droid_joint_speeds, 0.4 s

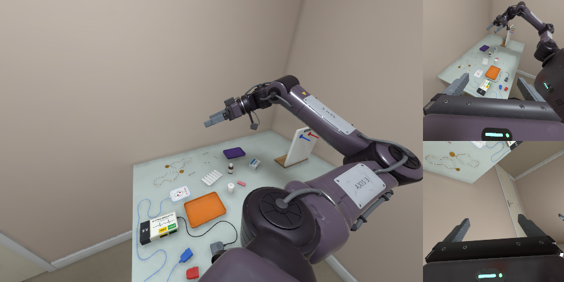R joints 86 129 -62 107 -53 49 -94, 362 -516 430, 79 42 -44, -37 91 21, 110. L joints 109 42 -70 91 -63 55 -106, 448 1 525, -19 -85 -49, -98 22 1, 110. Torso joints 721. Base. Camera 98 -78 654, 43 -73 -53, -86 -51 0

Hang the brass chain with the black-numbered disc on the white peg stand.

[0.00, -0.01, 0.00, 0.00, 0.00, -0.01, 0.01, 0.00, 0.00, 0.00, -0.01, -0.01, 0.00, 0.01, -0.01, 0.00, 0.000, -0.031, -0.264, 0.567]
